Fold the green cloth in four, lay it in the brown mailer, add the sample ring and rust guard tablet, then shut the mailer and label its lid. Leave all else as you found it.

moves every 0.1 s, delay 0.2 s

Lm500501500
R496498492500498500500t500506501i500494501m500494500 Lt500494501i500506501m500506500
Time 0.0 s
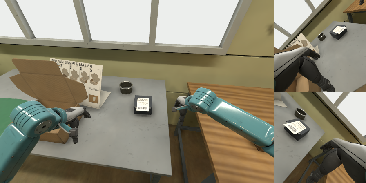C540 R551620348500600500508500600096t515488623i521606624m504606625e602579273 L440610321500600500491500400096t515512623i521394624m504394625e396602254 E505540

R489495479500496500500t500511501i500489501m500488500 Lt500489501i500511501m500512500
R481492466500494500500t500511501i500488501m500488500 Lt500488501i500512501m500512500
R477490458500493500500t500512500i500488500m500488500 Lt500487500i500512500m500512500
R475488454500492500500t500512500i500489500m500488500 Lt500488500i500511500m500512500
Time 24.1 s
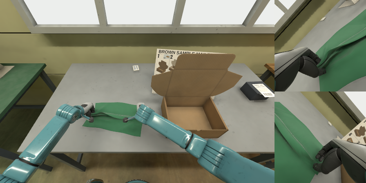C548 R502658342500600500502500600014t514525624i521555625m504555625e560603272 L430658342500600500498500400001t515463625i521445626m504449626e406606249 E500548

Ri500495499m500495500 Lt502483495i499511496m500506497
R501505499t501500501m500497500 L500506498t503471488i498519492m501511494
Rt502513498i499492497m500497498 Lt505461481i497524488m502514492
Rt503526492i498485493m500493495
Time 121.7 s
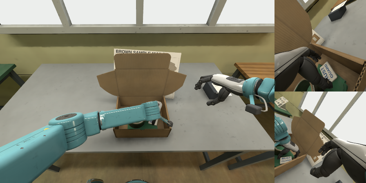C548 R563590328472594520461470587059t515510624i521584625m504584625e632544243 L523644336500600500467500406083t515502624i521404626m504405625e445588289 E500548

R466465525511495514500 L477459502507498498500
R465466525511495514500 L468472501513495496500
R465467524511496515500 L459481501517494495500
R466469525512496515500 L453486501518494494500
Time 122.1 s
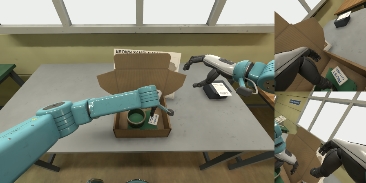C548 R548575339453583530463451579059t515509624i521584625m504584625e630548253 L518624336502600504468505406082t515502624i521405625m504404625e437581294 E500548

R467472525512496514500 L450486499518494494500e448504483
R469474526512496514500 L449484497517494494500e448501480
R470476527512498513500 L448481495517494493500e448499476
R471478529513500513500 L448479493517494492500e449498471
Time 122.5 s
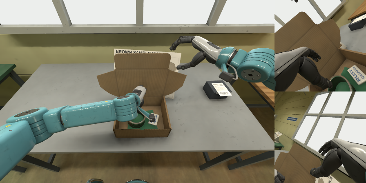C548 R533561350435566538470432567059t515509624i521584625m504584625e623555265 L500616337509595529477531408082t515501624i521405625m504404625e417584289 E500548

R473481531514502513500 L448478493517494492500e451494468
R477485531514503512500 L448477496516494493500e454489466
R482491526512502510500 L449479506516495493500e458485467
R487494518509502508500 L451482516517497493500e463482470
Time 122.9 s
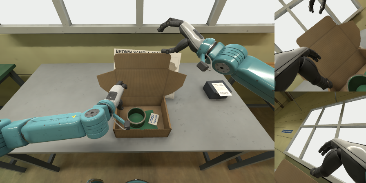C548 R521551362424545547484417553059t515509624i521584625m504584625e611567277 L479607336515584552490554416082t515501624i521405625m504404625e396582278 E500548

R493497510 L455487527517500495500
L459489536517503496500
R500499500501500500500 L463492542516504497500
L467494546515503497500
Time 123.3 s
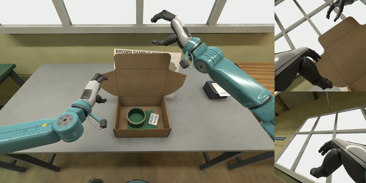C548 R515547370421530554495409542059t515509624i521584625m504584625e599576283 L459598342520567571499573431082t515501624i521405625m504404625e381576265 E500548

L468495548514503496500e504501506
L470496546513503496500e507503510
L475496538511503498500e509504511
L483497527508502498500e509504510
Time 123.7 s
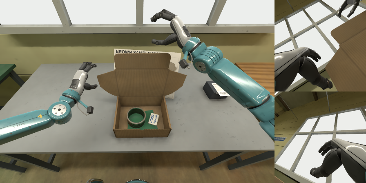C548 R515547370421529554495409541059t515509624i521584625m504584625e599576283 L445595361527549583500586449082t515501624i521405625m504404625e378574264 E500548

R501500500 L490498514505501499500
hold
hold
hold
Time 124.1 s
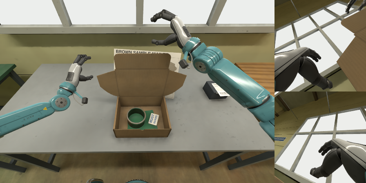C548 R515547370421529554495409541059t515509624i521584625m504584625e599576283 L437593373531538587500591460082t515501624i521405625m504404625e381575267 E500548

R499510499
R499519497
R499522494
R500517491
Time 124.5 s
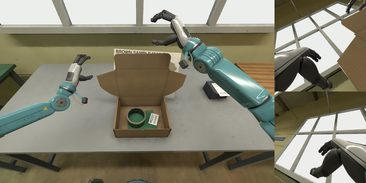C548 R515549370421529554494409541059t515509624i521584625m504584625e599576282 L437593374531538587500592460082t515501624i521405625m504404625e381575267 E500548

R500512487500500501500
R501507483501500502500
R501507479502500502500
R501508477503500504500t500496500
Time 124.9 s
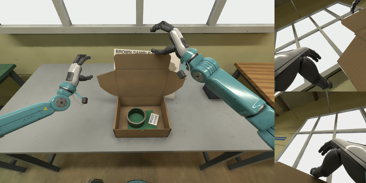C548 R515556367421529554495409541058t515511624i521584625m504584625e599582278 L437593374531538587500592460082t515501624i521405625m504404625e381575267 E500548

R501512473504500507500
R502517470506500509500t499493500
R501525471505500508500t499490500
R499531475504500506500t498487500
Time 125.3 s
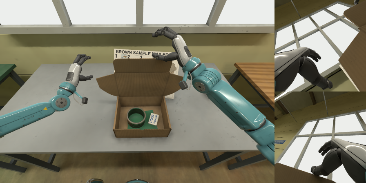C548 R516557357420521556501407537053t516516624i521584625m504584625e599590270 L437593374531538587500592460082t515501624i521405625m504404625e381575268 E500548

R497539484500500501500t496482500
R495543493498500497500t495479499
R495540499496500494500t495480499
R495536503495500493500t496485498
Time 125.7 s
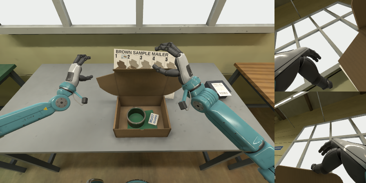C548 R517566346418512556508406532051t518518624i521584625m504584625e598598258 L437593374531538587500592460082t515501624i521405625m504404625e381575268 E500548

R495535509495500493500
R496533514496500494500t497494499
R498527515497500496500t497496500
R499520512t497498500
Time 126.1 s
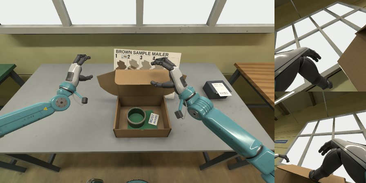C548 R515581346420523555500407538066t515502624i521584625m504584625e599598257 L437593374531538587500592460082t515501624i521405625m504404625e381575268 E500548

R500511507t498499500
R500505502500500499500t498500500
Rt500504500
Rt502507500
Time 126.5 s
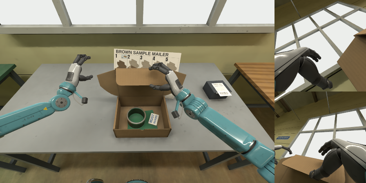C548 R514589351421527554497409541067t513502624i521584625m504584625e598597260 L437593374531538587500592460082t515501624i521405625m504404625e381575267 E500548

hold
R507497500t502496500i500508500m500508500 Lt500505500i500495501m500495500
R519493500t501489500i500513500m500514500 Lt500511499i500490500m500489500
R532490499t501485500i500516500m500518500
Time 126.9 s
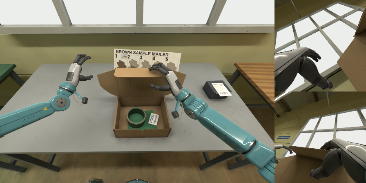C548 R514589351421528555496409540061t514507624i521584625m504584625e598597260 L437593374531538587500592460082t515501624i521405625m504404625e381575267 E500548

R540487499t500485499i500511500m500515500 Li500496499
R545486499i500506500
R546486500i500505499
R544489502500503499500
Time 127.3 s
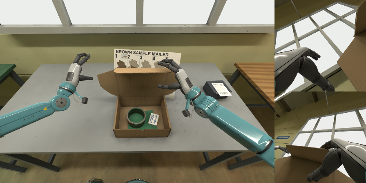C548 R526586350421528555496409540094t515492624i521601625m504602625e606591258 L437593374531538587500592460096t515512623i521396625m504394625e381575267 E500548

R539495506500509497500
R535500509500514495500
R533503512501516494500
R533505514501517494500
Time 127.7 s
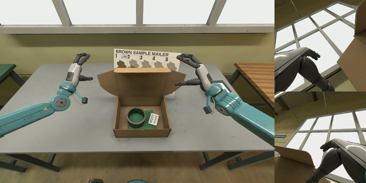C548 R544581351424529559496409541096t515488623i521606624m504606625e616582253 L437593374531538587500592460096t515512623i521395624m504394625e381575267 E500548

R532506514500517494500
R529507515500517494500
R524510518500517494500
R514514522501515494500 L503500499
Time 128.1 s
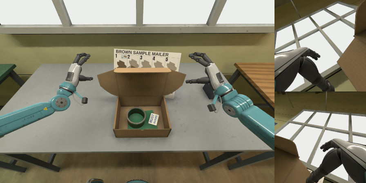C548 R559583357443534574498409541096t515488623i521606624m504606625e615587247 L437593374531538587500592460096t515512623i521395624m504394625e381575267 E500548

R503519526501512495500 L508500497
R496518525500509497500 L512500496
R493515520500506498500 L514500495
R495509512500504499500 L511500496
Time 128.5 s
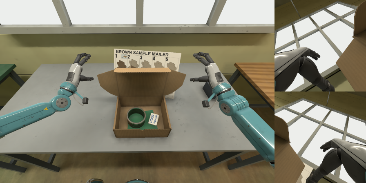C548 R566589367462538585499408540096t515488623i521606624m504606625e604597248 L438593373531538587500592460096t515512623i521395624m504394625e382576267 E500548

R498504505
L501500499
R500500500
hold
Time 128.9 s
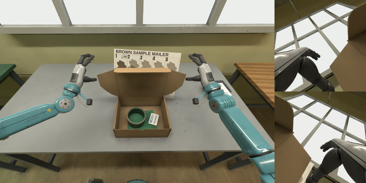C548 R564593372468538587500409540096t515488623i521606624m504606625e597601252 L442593371530538587500592460096t515512623i521395624m504394625e383577268 E500548

hold
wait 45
R491500500498500499500 L509500500497500500500
R484500498496500499500 L517501499495500500500
R484500492496500500500 L517500492
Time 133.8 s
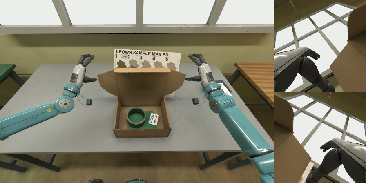C548 R564593372468539587500409541096t515488623i521606624m504606625e597601252 L442593371530538587500591460096t515512623i521395624m504394625e383577268 E500548

R488500484498500500500 L512499484
R488498478498501499500t501500500 L511498478498499500500
R485498476495502499500t504500500 L514497476495498500500
R482497478489503499500t509500501 L518496479489497501500t507500501e496494501
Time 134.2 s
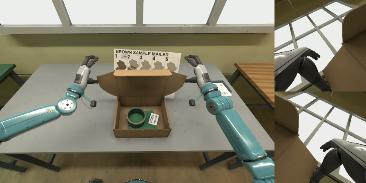C548 R558593368469543585499411545096t510488623i521606624m504606625e592604249 L448593367530542586500590456096t511512622i521395624m504394625e383578267 E500548

R479496482484503499500t513501502 L521496483484496501500t511499502e499490509
R478497488481503499500t513502502 L523497488481497501500t512498502
R479497493481502500500t510502501 L523497492480499500500t510497502
R481497497483496502500t508503501 L521497497482505499500t508496502
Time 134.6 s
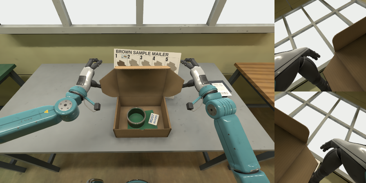C548 R552593360473558577498420559096t513486622i521606624m504606625e582610243 L455593359525557578500581441096t512514622i521395624m504394625e381575267 E500548

R482496500485490503500t505502501 L519497500484511497500
R484497501486487504500 L517498502485513496500
R483498502486487504500t502501500 L517498502486514495500t502498501
R484501503486486504500t501501500 L516500503486514495500t501499500
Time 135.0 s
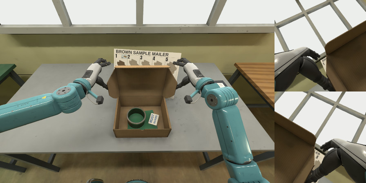C548 R544592358467573559493436576096t519488623i521606624m504606625e578610250 L463593357533573560495564424096t519512623i521395624m504394625e382570273 E500548

R485502504486486505500 L515502504486514495500
R486504504486486505500e505486526 L515504504486513495500t501500500
R486504504486487504500 L514504504486513495500t501500500
R488504503489489503500t501501500 L511504503489511496500
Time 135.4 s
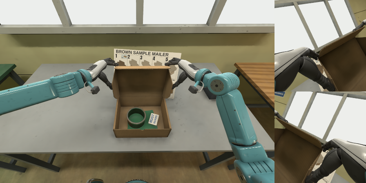C548 R537593358453581536481451585096t517488623i521606624m504606625e584604260 L470594358547580536482549415096t517511623i521395624m504394625e383562278 E500548

R492503502492493503500t501501500 L508502503492508497500
R495502501495496502500i500499500 Lt503499501
Rt501502500 L502500500498501500500t504498501
R499500500t501502500 Lt503498501
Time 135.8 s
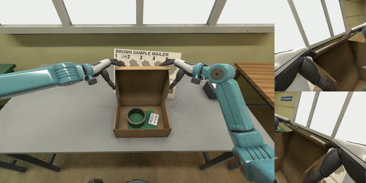C548 R532595359445582517470462588096t517487622i521607624m504606625e585599269 L475595358555582518471538412096t516513623i521394624m504394625e385553284 E500548

Rt501502500 Lt501498501
Rt501503500
Rt501504501
Rt502504501
Rt501503501 Lt501498501
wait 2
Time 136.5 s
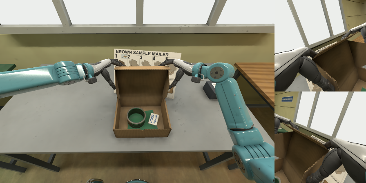C548 R532595359445582515470463588096t516489622i521606624m504606625e585599270 L475595358555582517471537412096t516512623i521394624m504394625e385551285 E500548

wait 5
Li500501501
Lt501499501
hold
hold
hold
Rt500502500 Li500499500
Lt501499500
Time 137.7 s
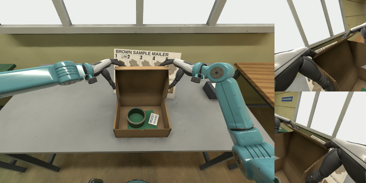C548 R532595359445582515470463588096t516491622i521606624m504606625e584599270 L475595358555582517471537412096t515512623i521394624m504394625e385551285 E500548

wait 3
Lt501499500
Lt501501499i500501500
Lt501503499i500502501
Rt501501500 Lt501505498
Lt501503499i500499500
hold
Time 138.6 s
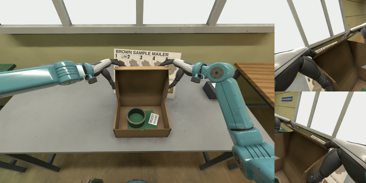C548 R532595359445582515470463588096t515491622i521606624m504606625e584599270 L475595358555582517471537412096t515513621i521395624m504394625e385551285 E500548

hold
Lt502500500
hold
Lt503500500
hold
Rt502501500 Lt503501500
hold
hold
Lt502500500
hold
L500500500
Lt502500500
hold
hold
Lt501500500
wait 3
R500500499t500510504i500492502m500497500 L500501498t501492503i500503501m500503500
R500501497t500509503i500490502m500491500 L499501497t500485504i500509501m500509500
R501502495501500500500t500508502m500489500 L499502495t500489504i500507501m501500500
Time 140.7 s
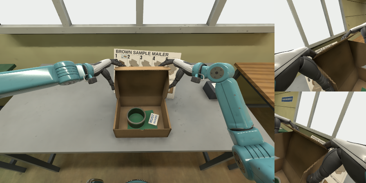C548 R532595359445582516470463588096t516491622i521606624m504606625e584599270 L475595358555582517471537412096t515517620i521394624m504394625e385551285 E500548

R501503494t500504500i499500500m500495500 L499502495501500500500t501493503i500501500m500499500
R501503494501500500500t501500500i499500500m501500500 L499502494t501496503i500498500
R501503494501500500500t500504501i500497501m500501500 L500503494502500500500t501493503i500501501m500503500
R501503492502500500500t501505501i500495501m500499500 L500503493
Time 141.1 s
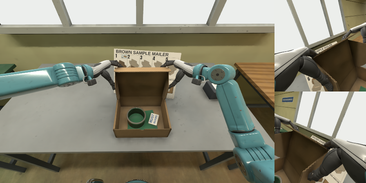C548 R532595357445582516469462587084t515497624i521598625m504596625e585600268 L474595356555582517471538412094t514507623i521400625m505396625e385552284 E500548

R500504491t501506501i500495501 L500503492502501500500
R500504490502499499500 L500504490502501500500
R500505489503499499500m500499500 L500506488503501500500
R499507483505499500500t501504500i500497500 L501507483504501500500
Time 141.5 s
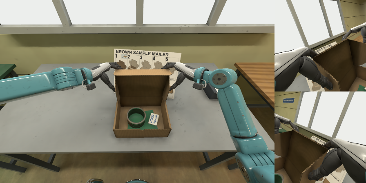C548 R533596354445582518469460587082t514499625i521596626m504596625e586601264 L474596353555582519470540413089t514503625i521400626m504399625e383555281 E500548

R499509477506498500500 L501510478506501501500e493516485
R499513473506498499500m500499500 L501514473507501501500e493520481
R499517471507498499500t501504500i500498500m500498500 L502517471507502501500e494524478
R499519473507498499500i500498500 L502519472507502501500e496526477
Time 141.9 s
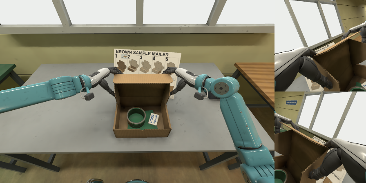C548 R533599347446581522467455583077t514502625i521593626m504596625e588604256 L474599347554581523469545416087t514502626i521400626m504399625e380560276 E500548

R499520475507498499500t502501500m500498500 L502520474507502501500
R499521479507498499500t502500500m500498500 L502521478508502501500
R499522481507498499500 L502522482508502501500i500501500
R499521484507498499500t502499500 L502522485507502502500
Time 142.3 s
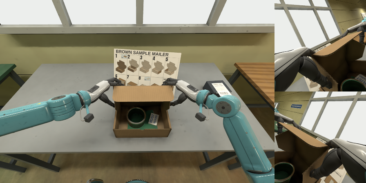C548 R532606336446579529464448577073t513505625i521592626m504594625e590607242 L475606336554579530466553422086t513501626i521401626m504399625e378570267 E500548

R499520487506498499500 L501520487506501501500
R499518491505499499500t502499500i500499500 L501516491505501501500m500501500
R499514493504499499500t502499500 L501513494504501501500t502499500
R499508497 L501507497
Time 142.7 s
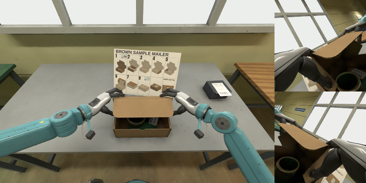C548 R532614330446577536462440570073t513504625i521593626m504592625e592607231 L475615329553577536463560429085t513501626i521402626m504399625e379580258 E500548

Li500501500
R499501500
Rt501499500 Lm500501500
R500500500500500500500 L500500500t502498500
